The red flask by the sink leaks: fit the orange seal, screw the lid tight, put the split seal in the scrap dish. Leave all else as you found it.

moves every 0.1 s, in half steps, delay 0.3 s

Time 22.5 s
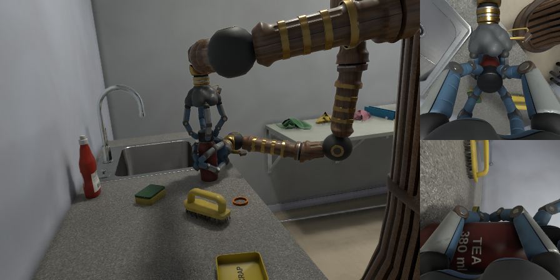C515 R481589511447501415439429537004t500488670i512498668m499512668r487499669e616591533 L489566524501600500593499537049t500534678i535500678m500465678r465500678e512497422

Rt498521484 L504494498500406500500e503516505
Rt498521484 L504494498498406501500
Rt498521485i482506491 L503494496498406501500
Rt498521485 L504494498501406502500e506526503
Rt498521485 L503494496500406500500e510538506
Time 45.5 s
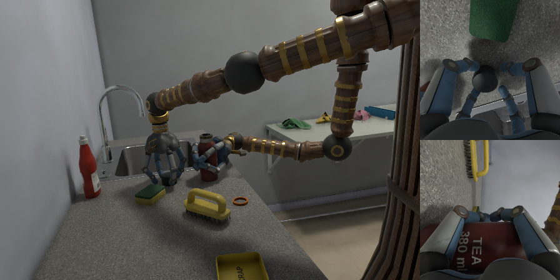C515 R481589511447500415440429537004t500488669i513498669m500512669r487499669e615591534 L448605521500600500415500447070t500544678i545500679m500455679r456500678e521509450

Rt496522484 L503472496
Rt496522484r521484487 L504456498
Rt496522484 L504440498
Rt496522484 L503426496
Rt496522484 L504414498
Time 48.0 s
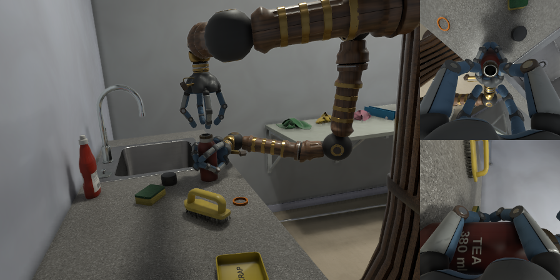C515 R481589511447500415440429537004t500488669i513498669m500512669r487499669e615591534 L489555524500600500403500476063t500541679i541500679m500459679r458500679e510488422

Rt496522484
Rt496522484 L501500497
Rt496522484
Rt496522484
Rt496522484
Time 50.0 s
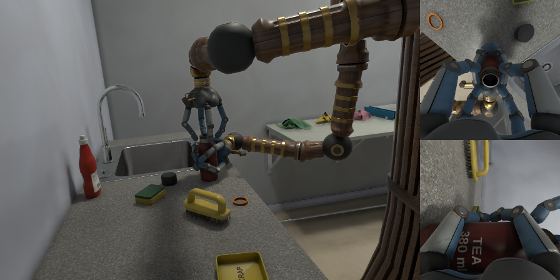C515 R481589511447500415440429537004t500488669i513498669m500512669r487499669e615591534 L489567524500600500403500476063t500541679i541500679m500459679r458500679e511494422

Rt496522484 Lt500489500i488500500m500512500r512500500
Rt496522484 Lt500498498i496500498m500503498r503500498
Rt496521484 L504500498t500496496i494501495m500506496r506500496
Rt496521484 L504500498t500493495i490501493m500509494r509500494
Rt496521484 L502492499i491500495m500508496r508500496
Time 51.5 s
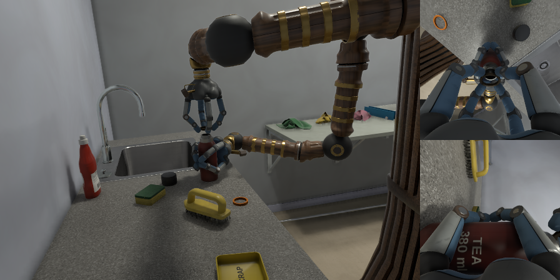C515 R481589511447500415440429537004t500488669i513498669m500512669r487499669e615591534 L489559524500600500403500477037t500529677i528500676m500473676r472500676e511490422

Rt496521484
Rt496521484 L503496496
Rt496521485 L503484496i494502498
Rt496521485 L504470495
Rt496521484 L509460484500504500500
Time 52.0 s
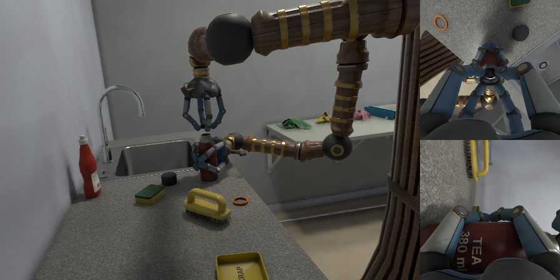C515 R481589511447500415440429537004t500488669i513498669m500512669r487499669e615591534 L489559524500600500403500477035t500528677i528500676m500473676r473500676e511489422

Rt496521484 L516460466500510500500
Rt496521484 L525486445500520500500
Rt496521485 L535522426500530500500e499524428
Rt496521485 L539544417499534498500e503538418
Rt496521484 L539550417499532498500
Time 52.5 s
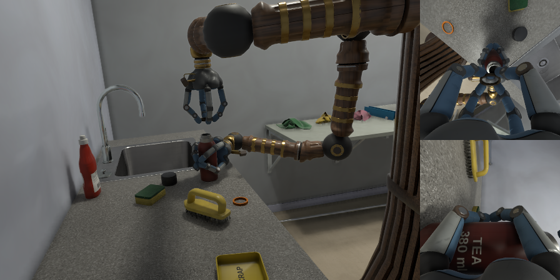C515 R481589511447500415440429537004t500488669i513498669m500512669r487499669e615591534 L493552516500600500401500488035t500528677i528500677m500473676r473500676e510486415

Rt496521484 L537558422499532498500
Rt496521484 L534568429499532498500
Rt496521485 L530580442499524498500
Rt496521485 L523590458500514500500
Rt496521484 L513598474500506500500t500495498
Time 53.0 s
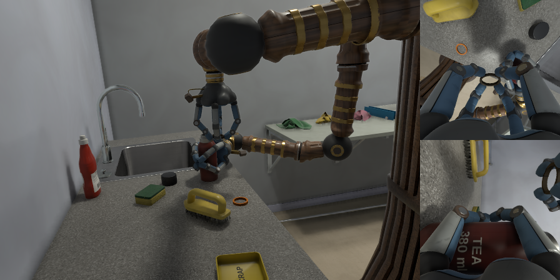C515 R481589511447500415440429537004t500488669i513498669m500512669r487499669e615591534 L502567497500600500401500516035t500528677i528500677m500473676r473500676e512495393

Rt496521484 L507600487
Rt496521484 L503594496
Rt496521485 L502584499i494502497
Rt496521485 L502564499
Rt496521484 L504546498e509532504
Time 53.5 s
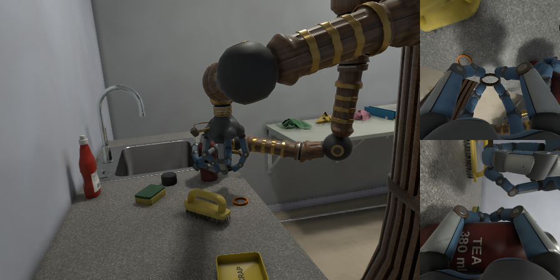C515 R481589511447500415440429537004t500488669i513498669m500512669r487499669e615591534 L505593490501600500403501522035t500528677i528500677m500473676r473500676e516508388

Rt496521484 L504532498
Rt496521484 L502524499t500497499i496502498m500502500r502501499
Rt496521484 L502512499t500499500i499501500m500501500r501500500
Rt496521484 Lt500501500i501500500m500499500r499500500
Rt496521485 L502498499i501500500r499500500
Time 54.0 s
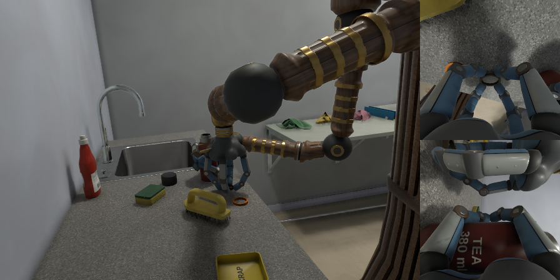C515 R481589511447500415440429537004t500488669i513498669m500512669r487499669e615591534 L505606490500600500402500522035t500528677i527500676m500473676r473500676e518516389

Rt496521485 Lt500501499i501500499m500498499r498500499
Rt496521484 Lt500502500i502500500m500498500r498500500
Rt496521484r521484486 Lt500506500i506500500m500493500r493500500
Rt496521484 Lt500508501i508500501m500490502r490500502
Rt496521485 Lt500507501i508500501m500492502
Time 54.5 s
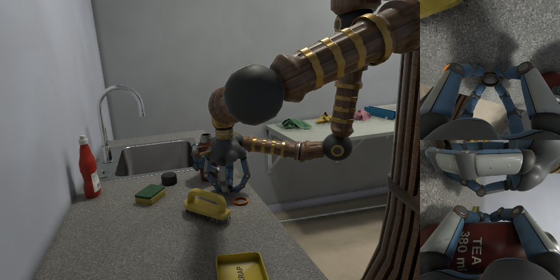C515 R481589511447500415440429537004t500488669i513498669m500512669r487499669e615591534 L505607490500600500402500522042t500532677i531500677m500470676r470500676e518516389

Rt496521485 Li505500502m500495502
Rt496521484 Lr498500501
Rt496521484r520485487 Lm500498501r499500501
Rt496521484
Rt496521484
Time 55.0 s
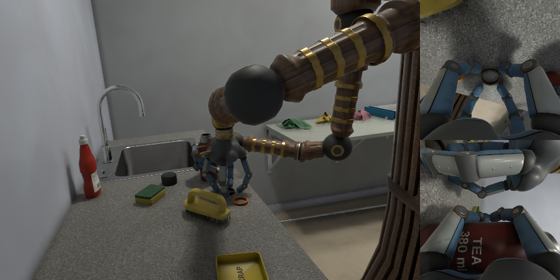C515 R481589511447500415440429537004t500489669i513498669m500512669r487499669e615591534 L505607490500600500402500522058t500540678i540500679m500462678r461500678e518516389

Rt496521484
Rt496521485m513484491 L502496499
Rt496521485 L502486499
Rt496521484 L503474496
Rt496521484m512484490 L508464482500494500500
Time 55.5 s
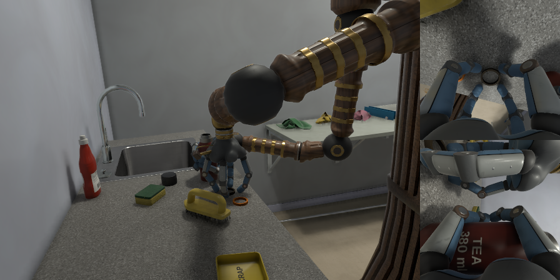C515 R481589511447500415440429537004t500489669i513498669m500512669r487499669e615591534 L505606490500600500402500522059t500540678i540500679m500460679r460500679e518516389

Rt496521484 L516460464500484500500
Rt496521485r520484488 L524462444500476500500
Rt496521485 L529466429500470500500
Rt496521485m512485492 L529472432500470500500
Rt496521484r521484487 L526482443499474498500
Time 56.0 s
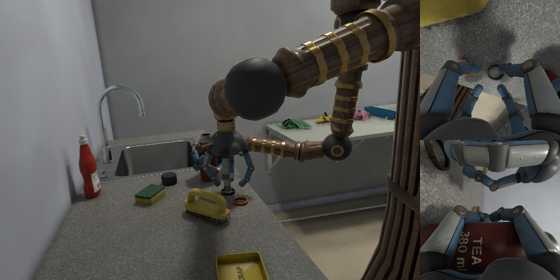C515 R481589511447500415440429537004t500489669i513498669m500512668r487499669e615591534 L508597483500600500401500512059t500540678i540500679m500460679r460500679e519512381

Rt496521484 L517498465499484498500
Rt496521484 L508512486
Rt496521484 L503512496
Rt496521484m513484490
Rt496521484
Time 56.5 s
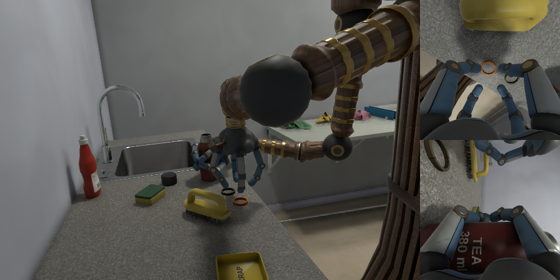C515 R481589511447500415440429537004t500488669i513498669m500512669r487499669e615591534 L513595471500600501400500493059t500540678i540500679m500460679r460500679e523513368

Rt496521484
Rt496521484m512485491 L502500499i499500500m500501500r501500500
Rt496521485m512485492 L504512500
Rt496521485 L506524499
Rt496521484 L506528499
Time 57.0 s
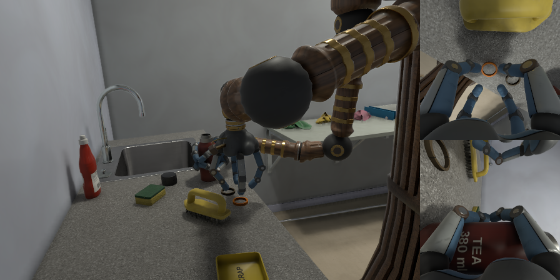C515 R481589511447500415440429537004t500489669i513498669m500512668r487499669e615591534 L513595471500600500400500493059t500540678i540500679m500460679r461500679e523513368

Rt496521484 L504528500
Rt496521485 L504526500m500499500r499500500
Rt496521485 L504524500
Rt496521485 L502522499
Rt496521485r521484486 L502520499
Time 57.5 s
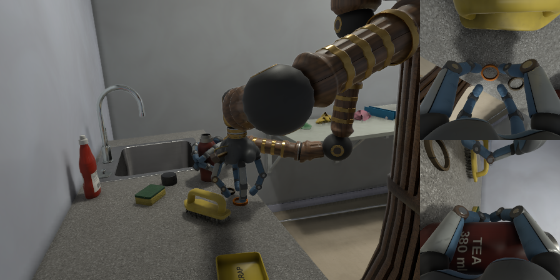C515 R481589511447500415440429537004t500488669i513498669m500512669r487499669e615591534 L514603471500600500400500493059t500540678i539500679m500461679r461500679e524517369

Rt495521485 L502512499
Rt495521484
Rt495521485 Li501500500
Rt495521485m513484491
Rt495521485 Lt500498500i498500500m500503500r503500500
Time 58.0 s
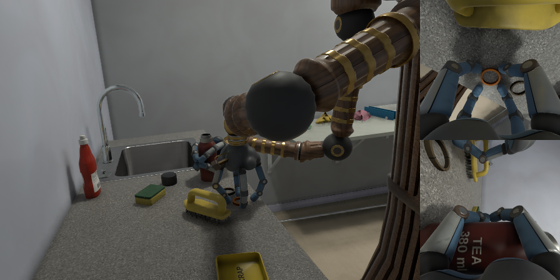C515 R481589511447500415440429537004t500488669i513498669m500512669r487499669e615591534 L514607471500600500400500493059t500540678i539500679m500461679r460500679e525518369

Rt495521484r520484487 L500500500t500493500i496500500m500508500r505500500
Rt495521485 L500498500t500490500m500506500
Rt495521485i482509490m512484490 Lt500496500i496500500m500505500r505500500
Rt495521485 Lt500496500i496500500m500505500r505500500
Rt495521485 Li496500500m500504500r505500500
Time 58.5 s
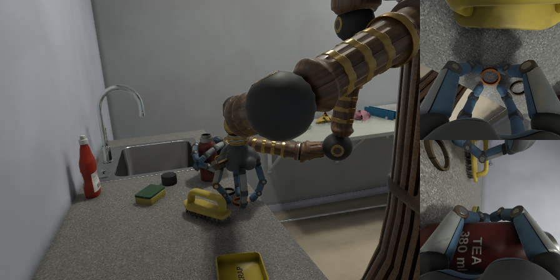C515 R481589511447500415440429537004t500488669i513498669m500512669r487499669e615591534 L514607471500600500400500493046t500532678i536500679m500466679r465500679e525518369

Rt495521485 Li496500500
Rt495521485m513485492 Lt500499499i498500499m500503498r502500498
Rt495521485 Li499500499
Rt495521485 Lr501500499
Rt495521485 Lm500501500
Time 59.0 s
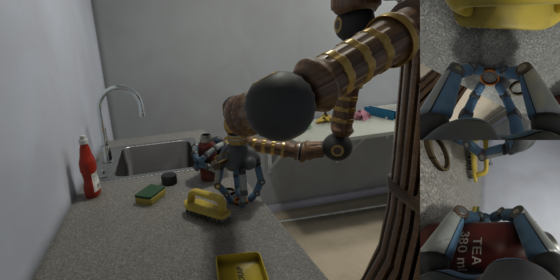C515 R481589511447500415440429537004t500488669i513498669m500512669r487499669e615591534 L514607471500600500400500493043t500531679i532500679m500469679r469500679e525518369

Rt495521485 Lm500501500
Rt495521484m513484490 L503500501
Rt495521485 Lm500502499r502500500
Rt495521485
Rt495521485
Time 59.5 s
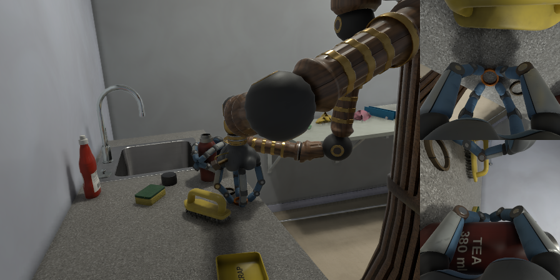C515 R481589511447500415440429537004t500489669i513498669m500512669r487499669e615591534 L514607471500600500400500493042t500531678i532500678m500469678r469500678e525519369

Rt495521485m512485492
Rt495521485 L500496500r501500499
Rt495521485 L500490500
Rt495521485m513484491 L502484499
Rt495521485r520485488 L503482501
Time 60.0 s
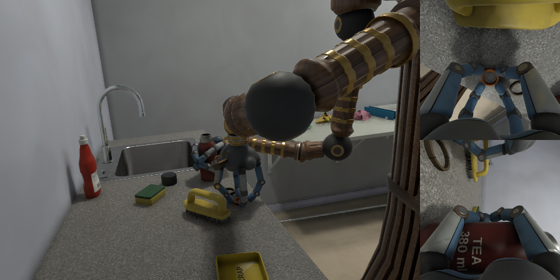C515 R481589511447500415440429537004t500488669i513498669m500512669r487499669e615591534 L514606471500600500400500493042t500531678i532500678m500470678r470500678e525518369

Rt495521485 L503476501
Rt495521485 L502466499
Rt495521484 L502466499
Rt495521484 L502472499
Rt495521485 L502482499
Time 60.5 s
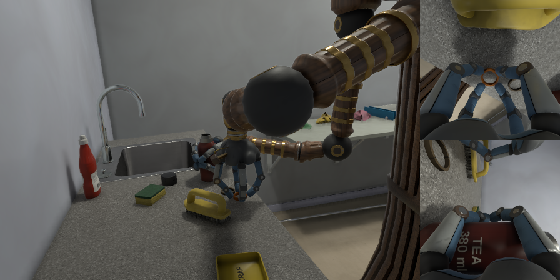C515 R481589511447500415440429537004t500488669i513498669m500512669r487499669e615591534 L514601471500600500400500493041t500531678i532500678m500470678r470500678e524515369

Rt495521485
Rt495521485
Rt495521485
Rt495521485
Rt495521485 L503492501
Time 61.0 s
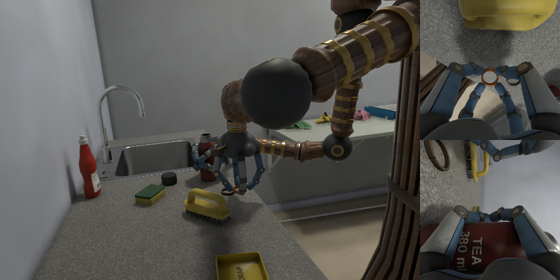C515 R481589511447500415440429537004t500488669i513498669m500512669r487499669e615591534 L514597471500600500400500493041t500531678i532500678m500470678r470500678e523513368

Rt495521485m512484490 L503478501
Rt495521485 L499456503e494486506
Rt495521485 L496434509
Rt495521485r521484487 L491420525499498498500
Rt495521485m513485492 L481416545499496498500
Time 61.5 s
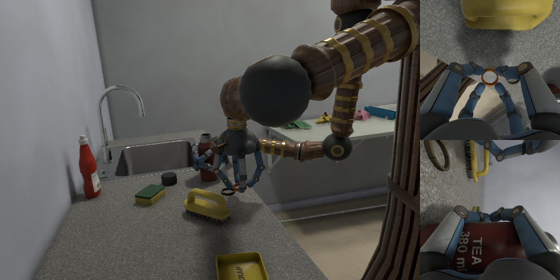C515 R481589511447500415440429537004t500488669i513498669m500512669r487499669e615591534 L514592471500600500400500493041t500531678i532500678m500470678r470500678e523511368

Rt495521485 L473422563498494501500
Rt495521485 L466432576498492501500
Rt495521485 L464440584500492500500
Rt495521485 L462446585500492500500
Rt495521485 L462446585500494500500
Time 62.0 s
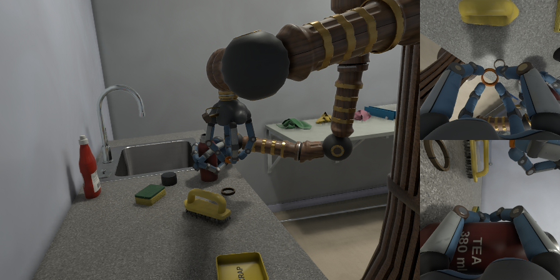C515 R481589511447500415440429537004t500488669i513498669m500512669r487499669e615591534 L507571485500600499401500488041t500531678i532500678m500470678r470500678e515501382

Rt495521485 L464446584501494502500
Rt495521485 L463446582501492502500
Rt495521485 L463446582501492502500
Rt495521485 L464458579501494502500e500482587
Rt495521485 L467482573501494502500e504494582
